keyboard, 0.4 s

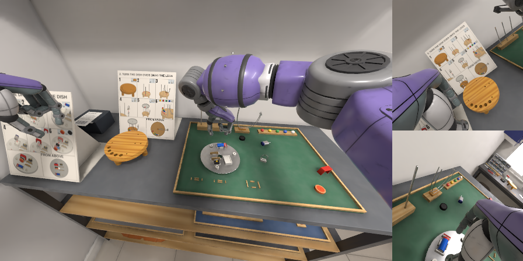R 89 327 391, -4 100 -1, 100 4 8, 27, tips 15 18 124, 15 76 126, 7 44 74, -10 40 66. L -332 177 235, 0 100 0, -15 0 -99, 16, tips 15 -25 124, 15 -69 126, 7 -44 74, -10 -40 66. Base. Head 0 39. Camera 426, 0 63 78, 100 0 0

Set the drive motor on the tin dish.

B -4 -44 0.0
